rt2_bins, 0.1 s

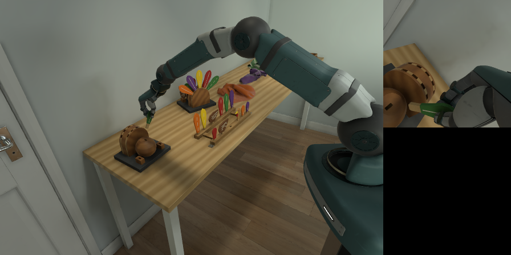R 668 -430 195, 0 -12 -99, 88 -48 6, 2, tips 16 39 124, 24 56 125, 7 55 125. Base. Camera 405 447 653, 8 -85 -52, -100 -6 -7

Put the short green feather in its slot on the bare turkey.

0 134 116 126 127 127 125 255 128 128 128 128 128 128 128 128 128 128 128 128
